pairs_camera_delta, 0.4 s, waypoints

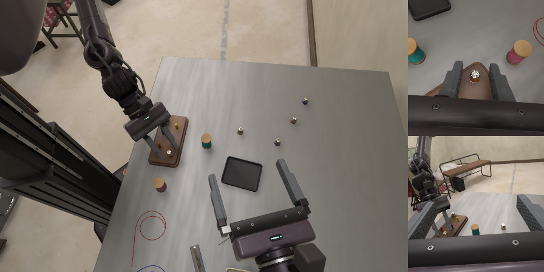R 74 65 411, -23 -81 54, 97 -20 12, 110. L -97 39 662, 51 80 32, -75 60 -28, 35. Base. Camera 647, -6 -48 -88

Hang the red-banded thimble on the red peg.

R: position x=+0 y=+0 z=+0 rotation rx=+0.0 ry=+0.1 rz=+0.0 | L: position x=-21 y=-52 z=-53 rotation rx=+0.0 ry=+0.1 rz=+0.0
